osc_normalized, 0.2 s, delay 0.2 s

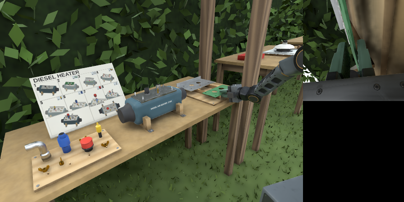R 702 -6 31, 90 36 -23, -21 -8 -97, 16. Base. Camera -135 616 429, 90 -19 -40, -24 -97 -8

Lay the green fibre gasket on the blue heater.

[0.000, 0.000, 0.000, 0.000, 0.000, 0.000, 1.00, 0.000, 0.000, 0.000]
